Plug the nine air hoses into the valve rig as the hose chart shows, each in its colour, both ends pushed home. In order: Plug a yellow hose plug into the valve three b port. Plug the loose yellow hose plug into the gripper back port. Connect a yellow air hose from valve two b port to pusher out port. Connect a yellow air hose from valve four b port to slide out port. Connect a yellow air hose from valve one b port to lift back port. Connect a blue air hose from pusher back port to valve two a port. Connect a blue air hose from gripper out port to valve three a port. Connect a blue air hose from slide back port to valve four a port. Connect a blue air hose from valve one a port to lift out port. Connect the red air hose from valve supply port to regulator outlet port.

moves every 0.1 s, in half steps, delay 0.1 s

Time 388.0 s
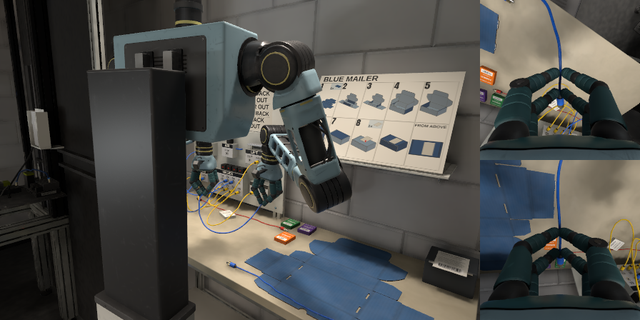C511 R523584484494599511420488559000t519492630i519506630m481508631r481492631e548549406 L470583502500600500403500523001t519509630i519492629m481492630r481508630e399548482

B501508500
B501507500
B501506500
B501504500
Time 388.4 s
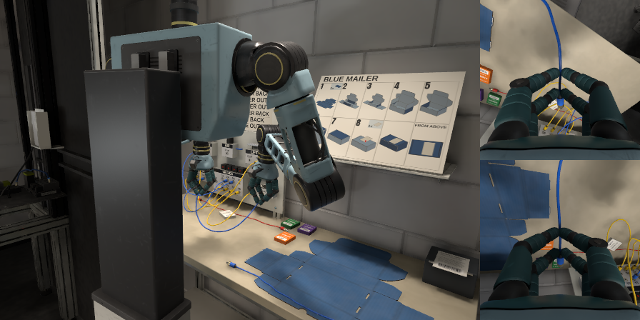C511 R521584486494599511420488559000t519492630i519506630m481508631r481492631e545549409 L468583504500600500403500523001t519509630i519492629m481492630r481508630e397548484

B500502500
hold
B500501500
B500503500
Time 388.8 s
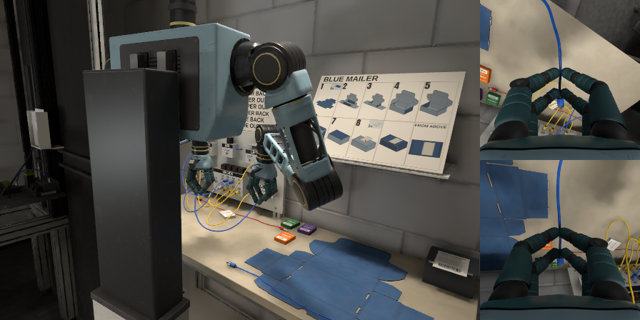C511 R520584487494599511420488559000t519492630i519506630m481508631r481492631e544549410 L467583504500600500403500523001t519509630i519492629m481492630r481508630e396548485

B501504500
B501505500
B501507501
B501508501
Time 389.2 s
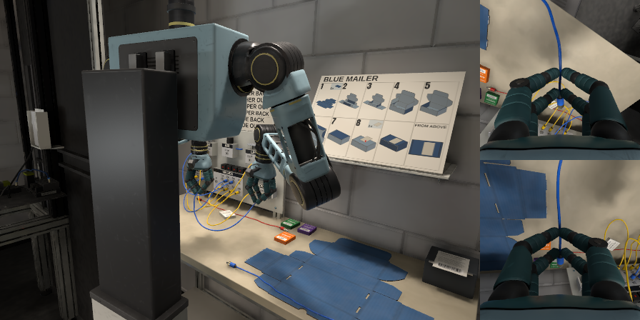C511 R519584488494599511420488559000t519492630i519506630m481508631r481492631e543549411 L466583506500600500403500523001t519509630i519492629m481492630r481508630e395548486

B501509500
B501510500
B502510500
B502510500
